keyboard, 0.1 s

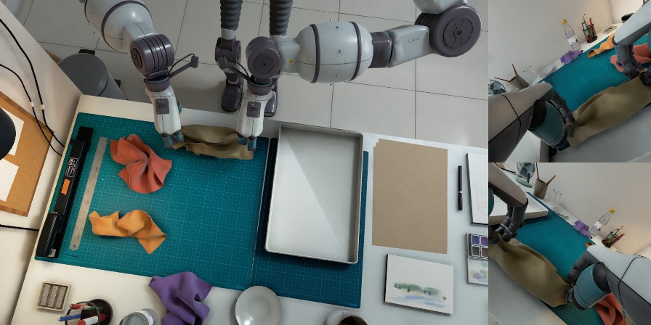R -188 986 392, 2 100 0, 3 0 -100, 0, tips 22 50 151, 29 69 153, 6 71 153. L 17 984 385, -1 100 0, 9 0 100, 0, tips 22 -51 150, 29 -70 153, 6 -71 154. Base. Camera 1038, 1 96 29, 100 -1 0

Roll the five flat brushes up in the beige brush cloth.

-
